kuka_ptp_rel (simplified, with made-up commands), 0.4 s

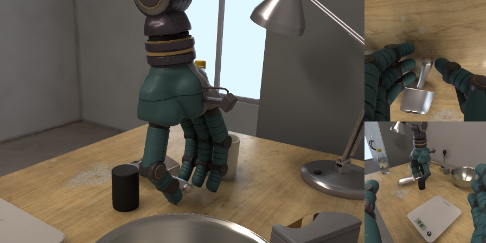R joints 39 48 3 121 92 68 -91, 670 -174 260, 65 76 -7, 76 -65 -3, 202, tips 0 -119 232, 37 116 235, 0 116 235, -37 116 235. L joints -11 86 -45 37 20 58 79, 957 212 36, 9 12 -99, -13 -98 -13, 41, tips 0 36 232, 37 -34 235, 0 -34 235, -37 -34 235. Torso joints 259. Camera 1271 -297 340, -52 80 -29, 83 55 3

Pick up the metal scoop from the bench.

L: GRIP(17.1)
L: SET_thumb({thumb_x 0.0, thumb_y -13.6, thumb_z 0.4})
L: SET_index({index_x 0.0, index_y 12.1, index_z -0.3})
L: SET_middle({middle_x 0.0, middle_y 12.0, middle_z -0.3})
L: SET_ring({ring_x 0.0, ring_y 13.1, ring_z 0.7})
